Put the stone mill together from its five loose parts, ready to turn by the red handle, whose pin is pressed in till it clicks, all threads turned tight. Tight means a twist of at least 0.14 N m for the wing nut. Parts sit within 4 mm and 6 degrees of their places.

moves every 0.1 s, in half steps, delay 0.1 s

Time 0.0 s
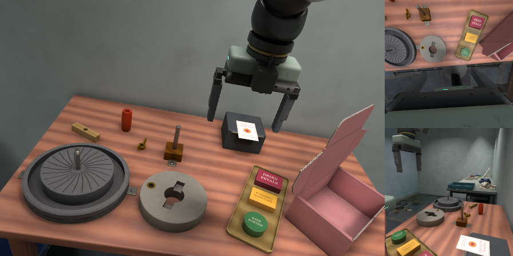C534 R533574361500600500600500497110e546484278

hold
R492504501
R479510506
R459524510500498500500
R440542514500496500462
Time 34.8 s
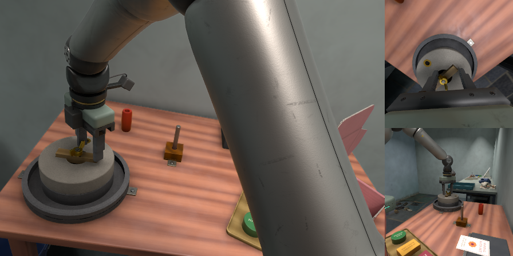C534 R459618379500600500575500434052e503509318

R471500487
R471500493
R478502502
R487500505
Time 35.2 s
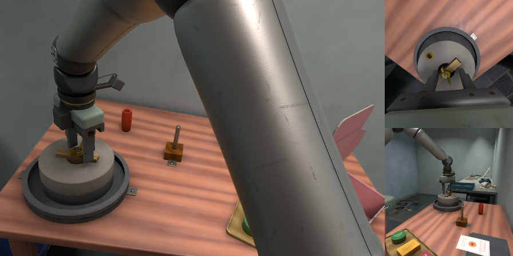C534 R454618377500600500575500434052e501510317

hold
hold
R500500500500500502460
R500500500500500500460
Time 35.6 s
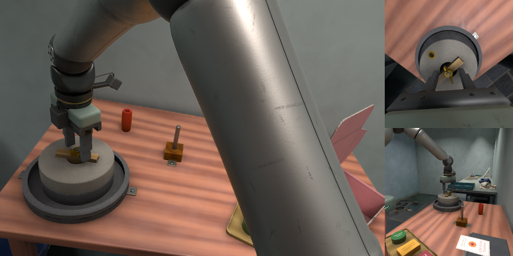C534 R453618377500600500575500434051e500510318

R500500500500500500463
hold
hold
hold
R500500500500544500500
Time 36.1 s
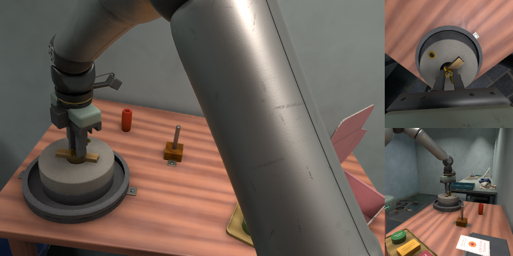C534 R453618377500600500575500434019e500510318

R500500500500588500500
R500500500500604500500
R500500500500604500500
R500500500500604500500
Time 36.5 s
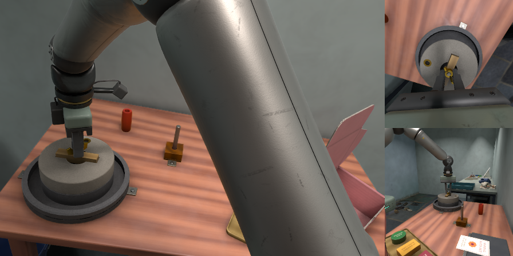C534 R453619377500600500532500405019e497511315

R500500500500600500500
R500500500500584500500
R500500500500562500500
R500500500500534500500
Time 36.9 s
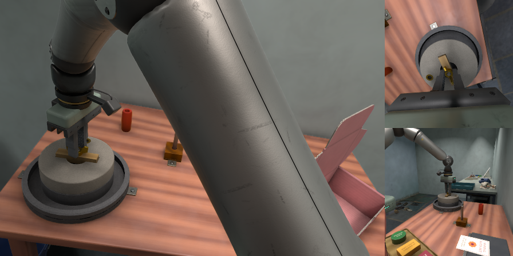C534 R453619377500600500461500408019e492512311

hold
hold
R500500500500504500521
hold
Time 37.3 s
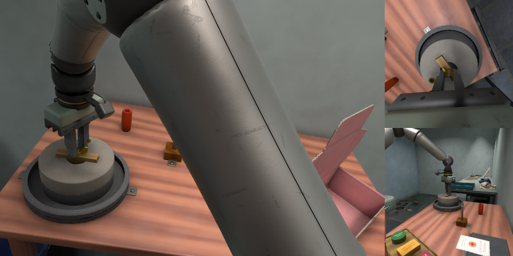C534 R453619377500600500449500414019e491513310

hold
hold
hold
hold
R502484500
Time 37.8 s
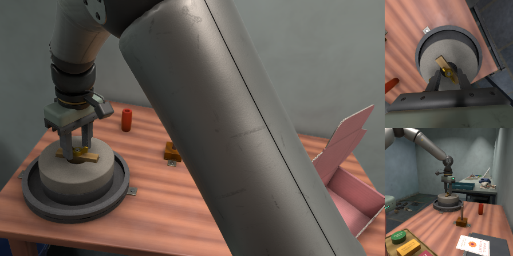C534 R453619377500600500447500415040e491513310

R502470502500498498500
R506462505500492500500
R513464509500486500500
R540470526500468500500
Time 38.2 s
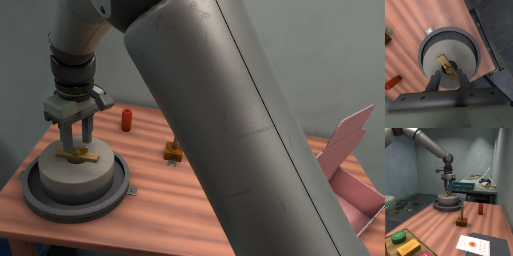C534 R454613378500600500450500414040e492511309

R564480543500448500494
R583488555500436500500
R588494559500430500500
R590496562500428500500
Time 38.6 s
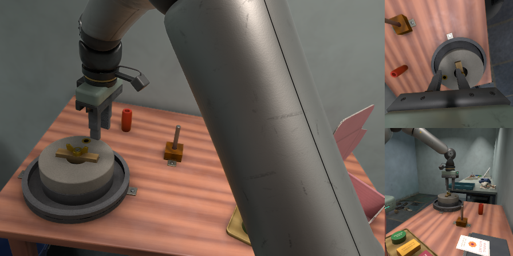C534 R466608386500600500482500402034e501508314

R592500562500428500500
R592502560500428500500
R590504562500428500500
R588508561500428500500
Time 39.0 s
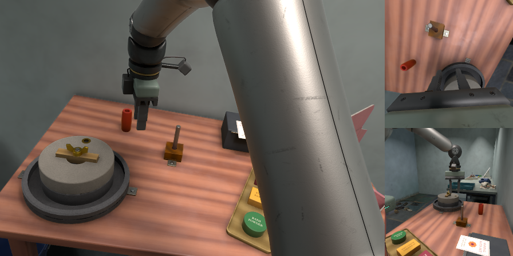C534 R486608400500600500536500407034e512508324

R587512557500430500500
R574516548500440500500
R556518538500454500500
R532522521500470500500
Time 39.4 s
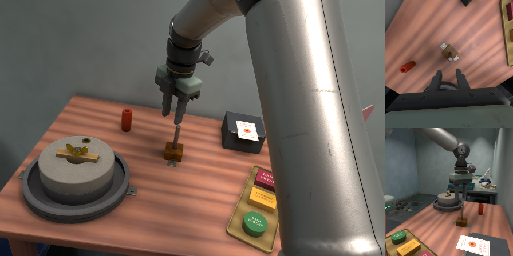C534 R504610413500600500577500436034e522511334

R513522507500486498500
R502514500500496498500
hold
hold
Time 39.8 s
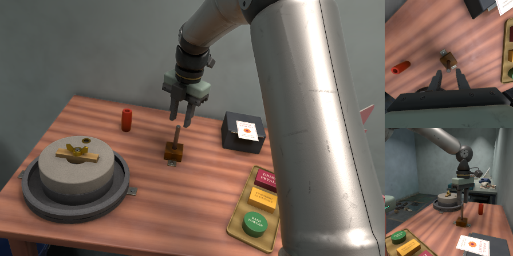C534 R508615415500600500585499448034e525514337

hold
R500514500
R500530498
R500540498
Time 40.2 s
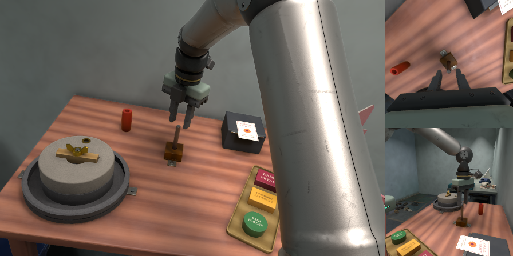C534 R508617416500600500585500448034e524514338

R500540500
R500530500
R500520500
R500512500
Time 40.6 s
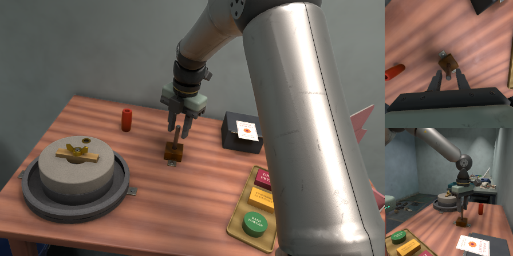C534 R508624415500600500585500447034e524517340

R500508500
hold
hold
R500500500500500500466
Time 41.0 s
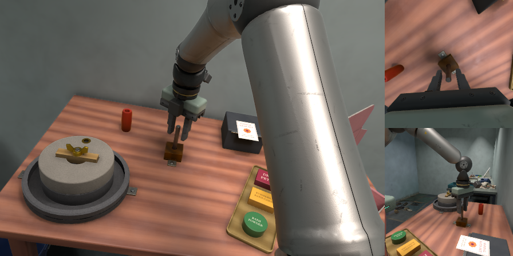C534 R508626415500600500585500447034e523518341

hold
hold
hold
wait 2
R500484500
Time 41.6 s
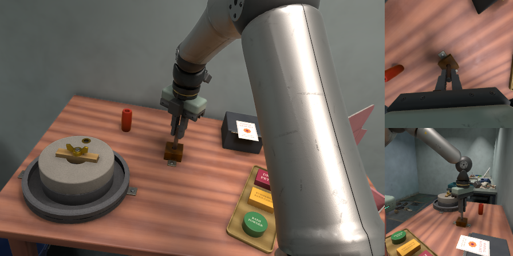C534 R508626415500600500585500447011e523518341

R500464500
R498436500
R492416499
R473408489
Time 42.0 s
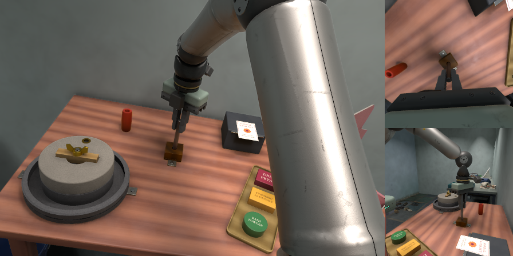C534 R508618415500600500585500447011e524515338

R452414479
R428428473
R415442467
R407456462
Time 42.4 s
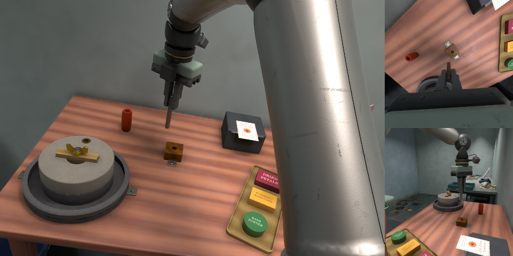C534 R498599411500600500585500447011e522508330

R403464462
R401472462
R400478460
R400486460
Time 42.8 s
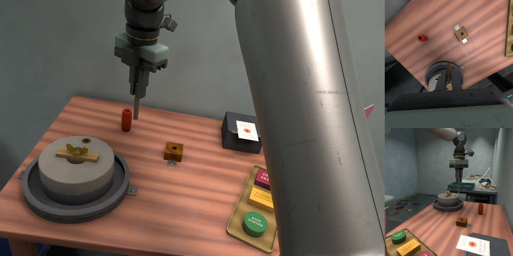C534 R478591403501600500585499447011e515507324

R405494462
R421504468
R442512476
R469520489
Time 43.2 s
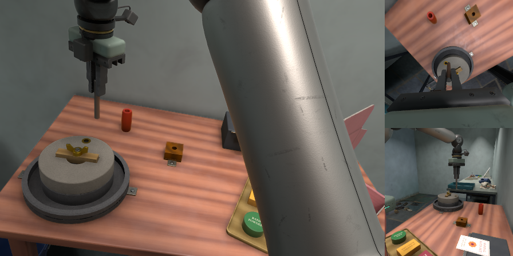C534 R458590394501600500585499447011e507509322

R490520497
R500512500
R500504500
hold
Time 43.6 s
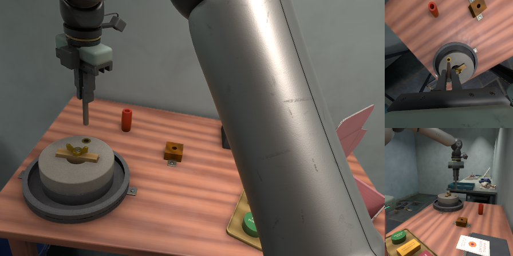C534 R454593392500600500585500447011e504510322

hold
R500512500
R500524500
R500534500
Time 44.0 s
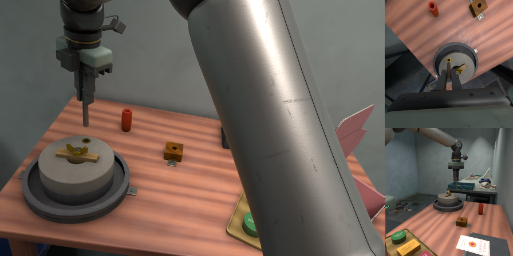C534 R454595392500600500585500447011e504511322

R502536500502500500500
R502534500
R500528498
R498520500
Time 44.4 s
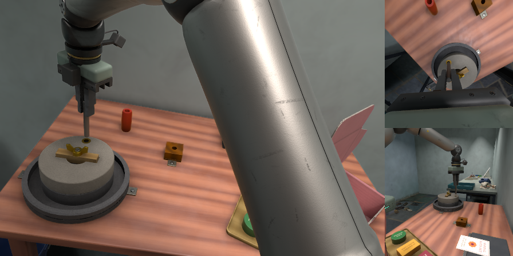C534 R454603392500600501585500447011e503512323

R500512500
R500508500
R500508500
R500508500
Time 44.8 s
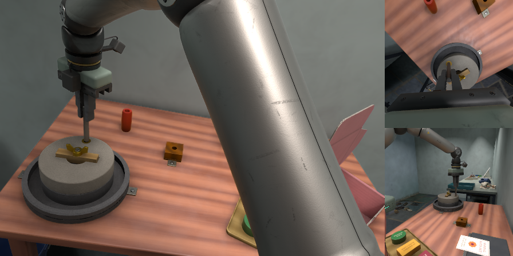C534 R454606392500600501585500447011e503513324

R500506500
hold
hold
hold
R500508500
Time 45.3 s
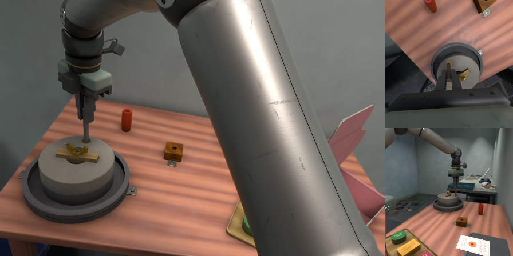C534 R454607392500600500585500447011e502514324

R500514500
R500518500
R502522500
R502528500
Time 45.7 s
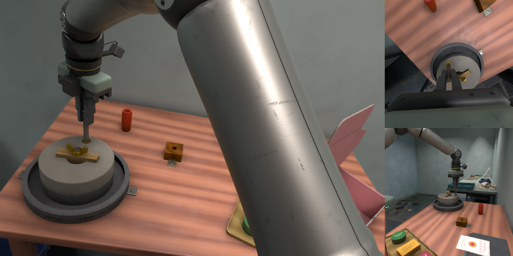C534 R454609392500600501585500447011e502514324

R502524500
R500532500
R500536500
R502536500
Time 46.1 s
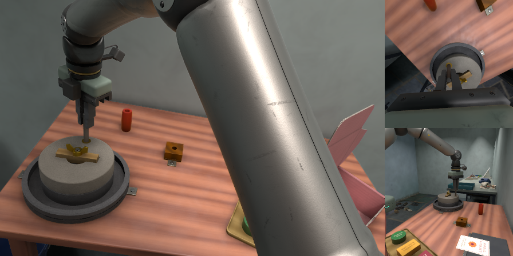C534 R454611392500600501585501447011e502515325

R502524500
hold
hold
R502512500
R502502500
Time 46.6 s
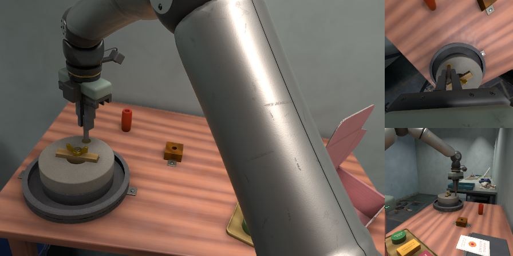C534 R454612392500600501585501447011e501515325

R502498500
R502494500
hold
R500494500
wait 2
R500496500
R500498500500500500523
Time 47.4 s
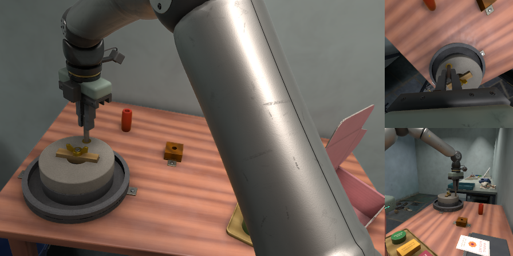C534 R454612392500600500585500447011e501515325

hold
hold
hold
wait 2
R500488500
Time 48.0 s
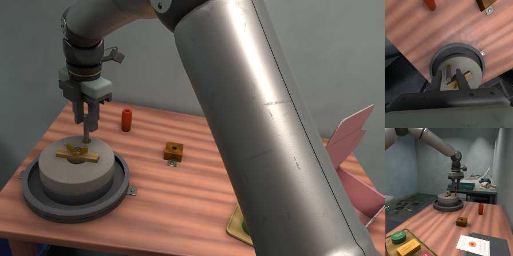C534 R454611392500600500585500447034e501515325

R500472500
R500454500
R502448502
R507458515
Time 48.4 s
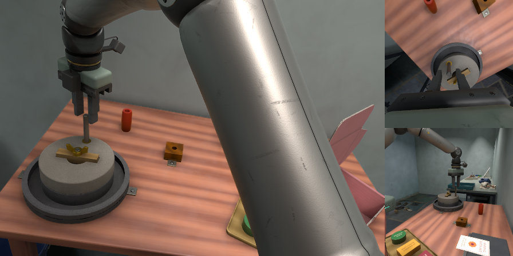C534 R454604392500600501585500447034e503513324

R513474533
R524494561
R532508582500500500516
R535520592
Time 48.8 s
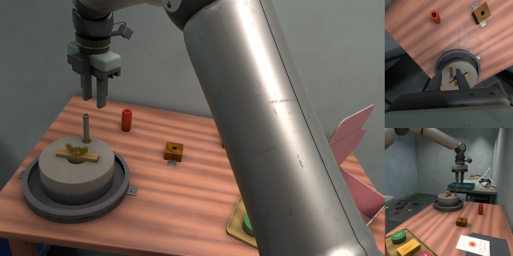C534 R457599402500600500585500447035e504515327

R535528592
R535534592
R533540590
R532550584502500500500
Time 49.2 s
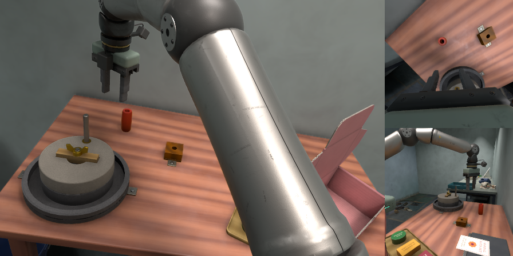C534 R465606423500600500585500447050e505530341

R528558575
R520560556
R512558535
R506542519502500502500
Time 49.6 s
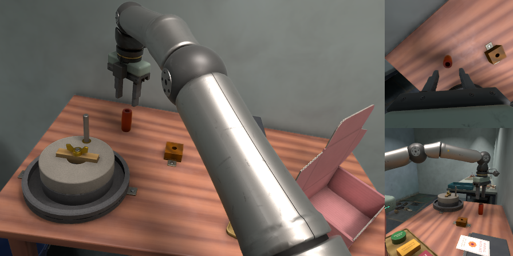C534 R470618437500600500585500447050e507552354

R501528506
hold
R498504500
hold
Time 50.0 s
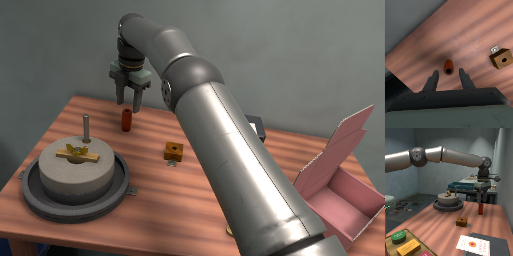C534 R470624438499600501585501447050e507557355

hold
R500516500
R500532500
R500542500
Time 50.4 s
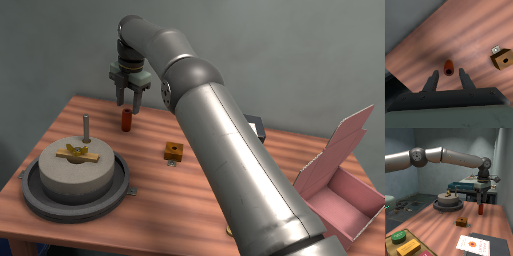C534 R470626438499600501585501447050e507558355

R500542498
R500534500
R500522500
R500512500
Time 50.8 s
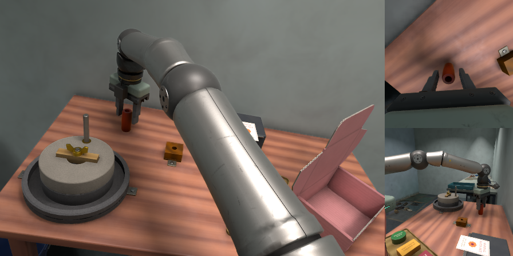C534 R470634438499600501585501447050e507560356

R500508500
hold
hold
R500500500500500500460
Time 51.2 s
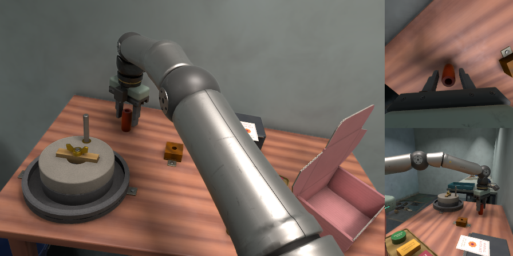C534 R470635438499600501585501447050e507561356

R500500500500500500460
R500500500500500500467
hold
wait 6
R500486500
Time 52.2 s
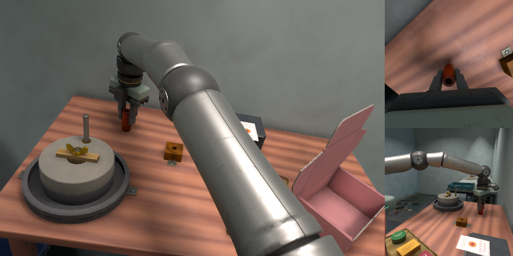C534 R470635438499600501585501447030e507561356

R500466500
R498438496
R495418489
R490404477
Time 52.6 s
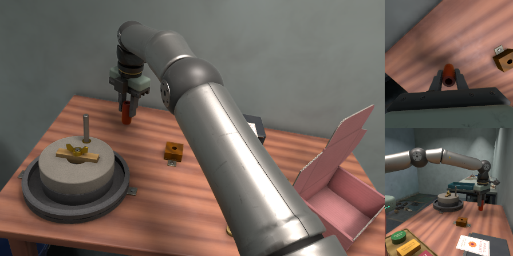C534 R470626438499600501585501447030e507558355

R488406465
R481410450498500498500
R478420439
R473430429
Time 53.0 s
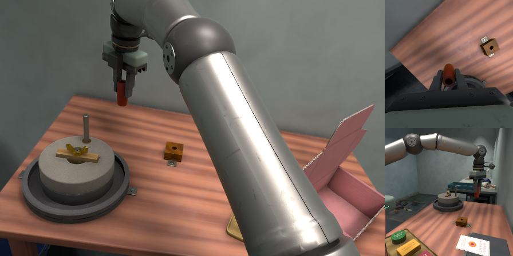C534 R467606429500600501585501447030e506541349

R472436423
R468444416
R467454414
R467464412
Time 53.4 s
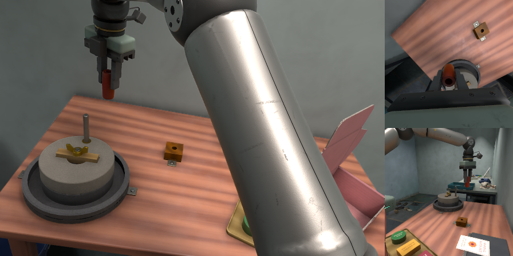C534 R461593411500600501585501447030e505522335

R468476416
R475492431
R481506450
R489518473
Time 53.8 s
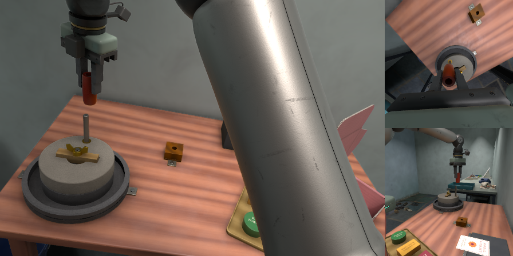C534 R455589395500600501585500447030e506511323

R497520492
hold
R500504502
hold
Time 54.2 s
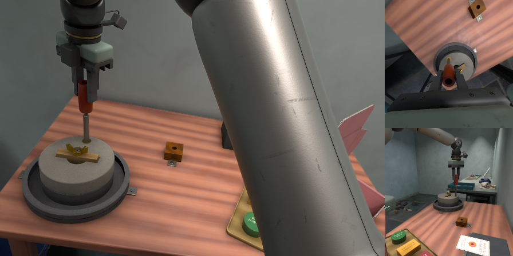C534 R454592392500600500585500447030e505510321

R500500500
R500500500
R500506500
R500512500
R500512498
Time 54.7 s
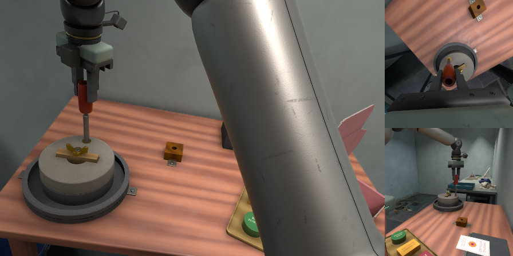C534 R454592393500600501585500447030e505510322

R500510498
R500508500
R500508502
R500506500
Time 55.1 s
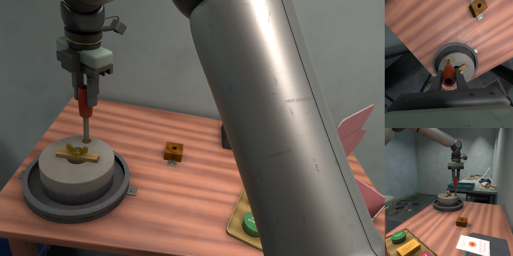C534 R454595392500600500585500447030e505510322

R500506500
hold
hold
hold
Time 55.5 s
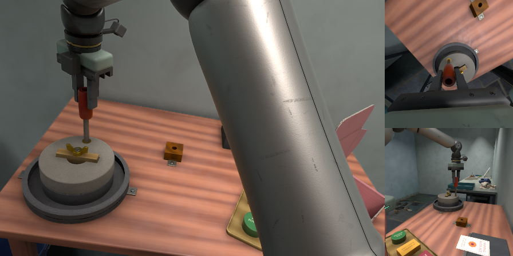C534 R454596392500600501585500447030e504511322

R500516500
R500532500
R500544500
R500548500
